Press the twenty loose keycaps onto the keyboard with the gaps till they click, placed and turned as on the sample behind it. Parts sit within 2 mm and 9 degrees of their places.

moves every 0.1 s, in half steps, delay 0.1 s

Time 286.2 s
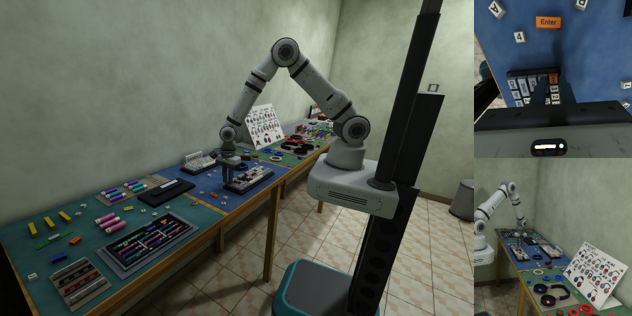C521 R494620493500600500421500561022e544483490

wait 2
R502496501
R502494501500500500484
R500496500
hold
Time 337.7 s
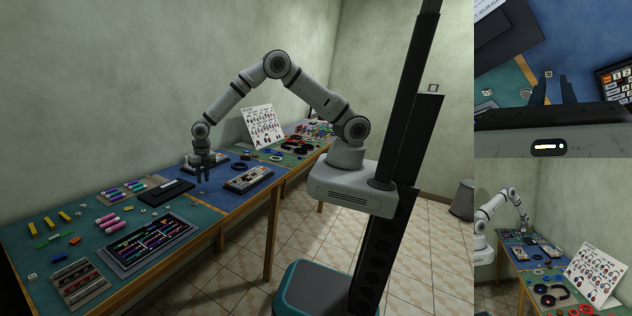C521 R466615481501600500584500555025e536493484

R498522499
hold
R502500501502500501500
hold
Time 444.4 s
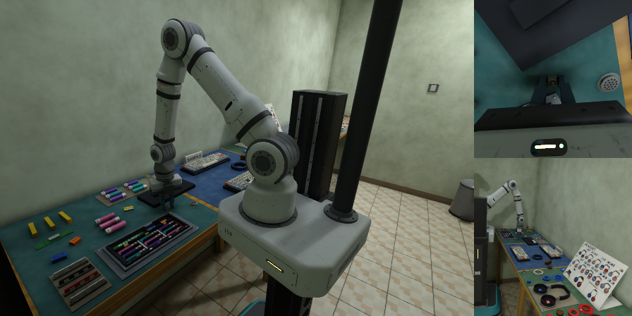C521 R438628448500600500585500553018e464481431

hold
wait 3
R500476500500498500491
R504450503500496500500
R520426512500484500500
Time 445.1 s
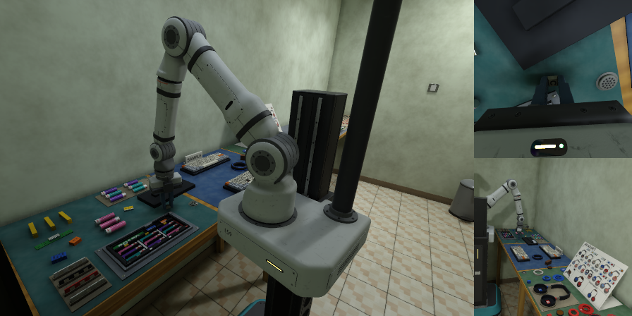C521 R438624448500600500584500554017e465480431

R541420526500470500500
R570442547499452498500
R592472563499438498500
R602494571500430500500
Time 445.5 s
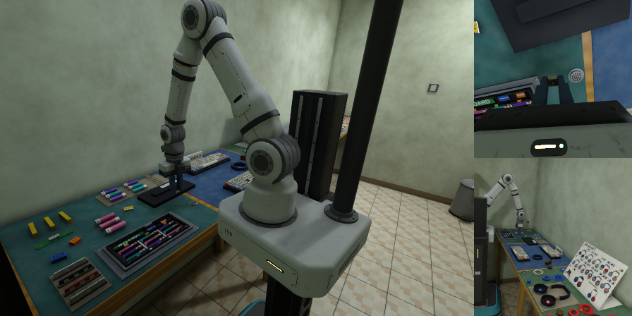C521 R449611455500600500567500575017e478469429

R605500571500428500500
R604500570500426500500
R603500572502426499500
R605502571502428499500
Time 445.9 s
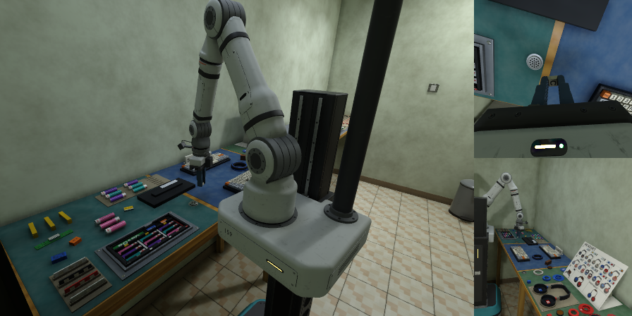C521 R471610469499600500520501598017e492467438

R605502571502428499500
R605500571500426500500
R605500571500426500500
R603502572502428499500
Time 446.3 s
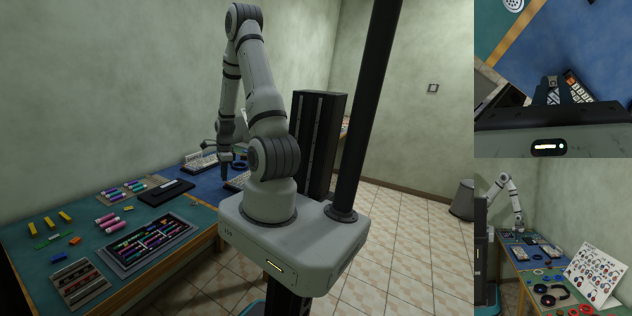C521 R491610482499600500474500596017e505467446

R602506571502430499500
R592518564502438499500
R578534554502450499500
R547544534502468499500
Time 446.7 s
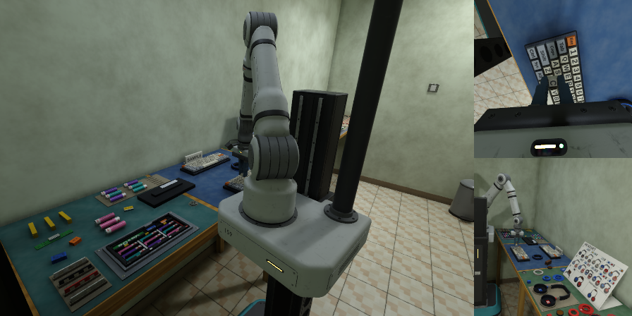C521 R514613497499600500428500569017e518470454

R518542513502484499500
R504526503
hold
R500500500
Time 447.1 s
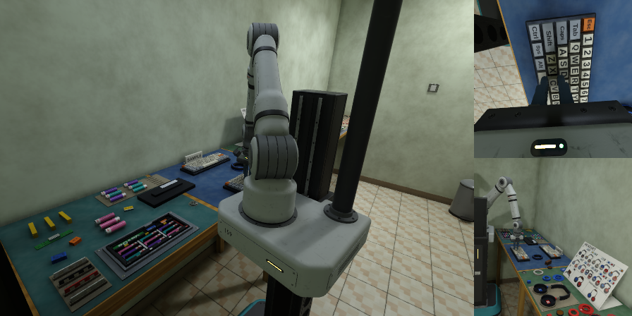C521 R518620500500600501421500561017e521476462

hold
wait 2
R498500501
R498502501
hold
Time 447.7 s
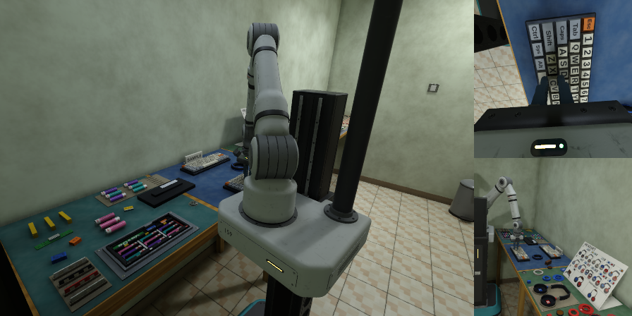C521 R518620500500600501421499561017e521476462

hold
hold
R500500500500500500510
R500500500500500500505
hold
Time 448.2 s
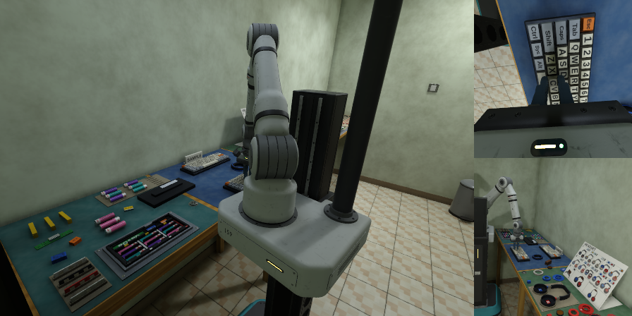C521 R518620500500600501421500561017e521476462

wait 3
R500498500
R500496500500500500484
R499496498
hold
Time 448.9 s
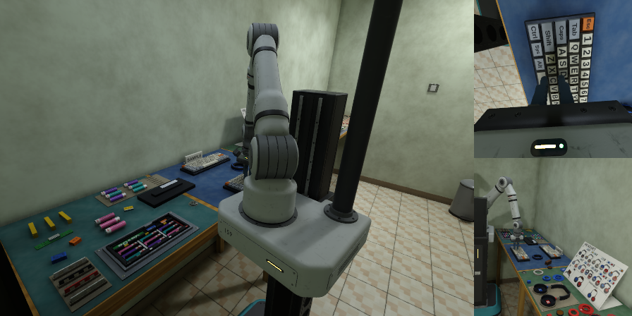C521 R518619500500600501421500561013e521476462

hold
hold
R500506500
R500514500
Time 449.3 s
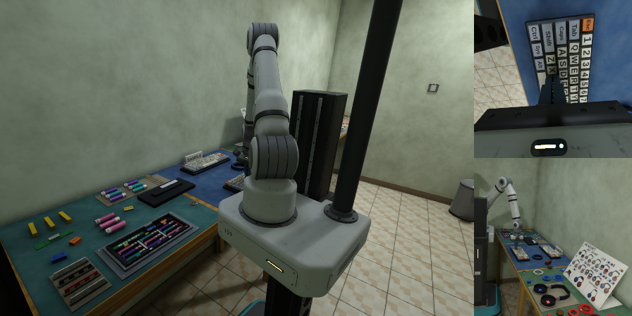C521 R518619500500600501421500561002e521476461

R500514500
R500518500
R500520500
R500520500
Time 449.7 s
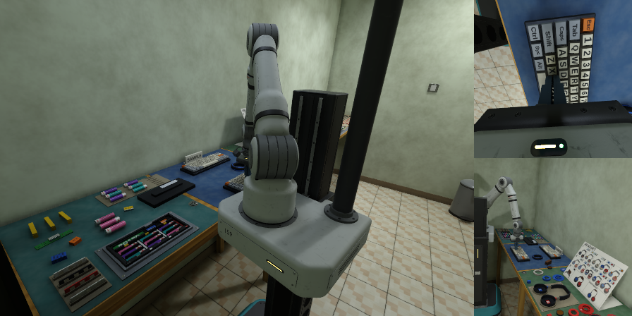C521 R518620500500600501421499561002e521476462

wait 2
R500498500497500499540
R500470500497500499540
R502428495500500500540
R503394485502500499540
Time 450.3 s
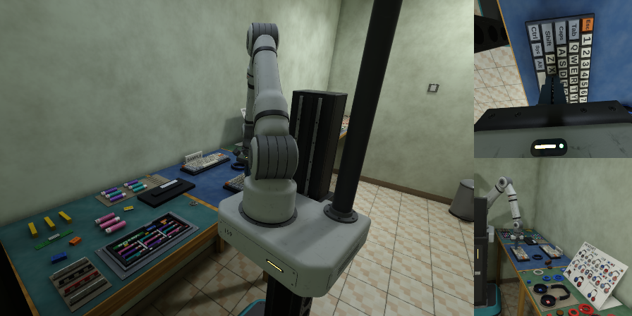C521 R518618500500600500421500561002e521475460

R509384470500500500540
R513390455500500500540
R518408436500500500540
R521428428500500500535
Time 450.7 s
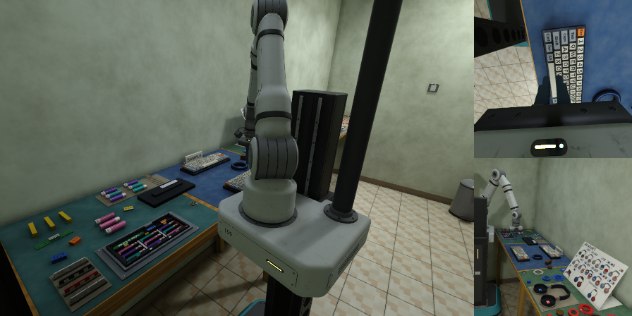C521 R520595494500600500421500561015e523461440

R517452442
R511470460
R506486481
hold
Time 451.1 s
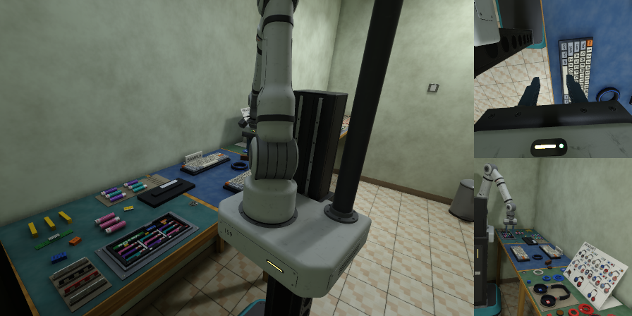C521 R523583482500600501421500561050e525453422

R500500500
hold
hold
hold
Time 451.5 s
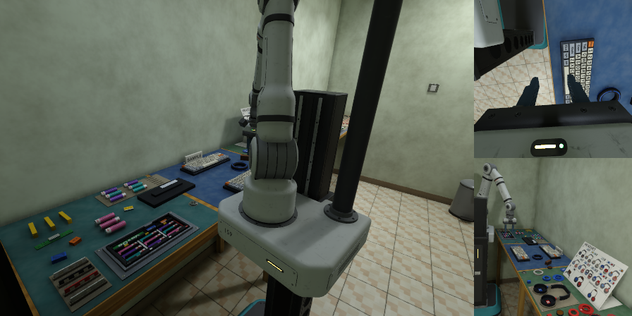C521 R523583481500600500421500561050e525453421

R500500500
hold
hold
hold
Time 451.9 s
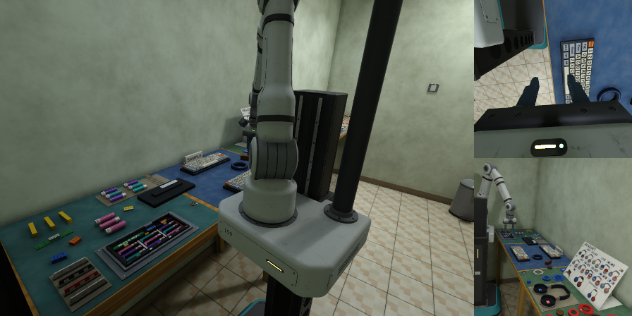C521 R523583481500600500421500561050e525453421

hold
hold
hold
hold
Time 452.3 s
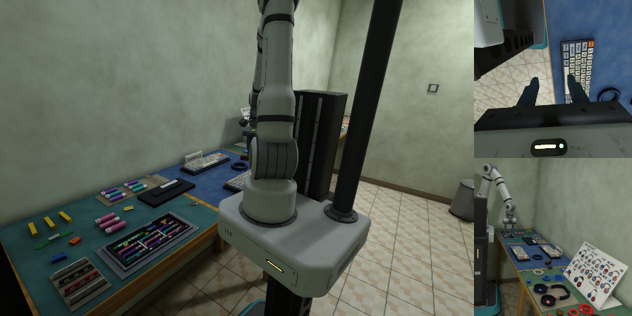C521 R523583481500600500421500561050e525453421

done
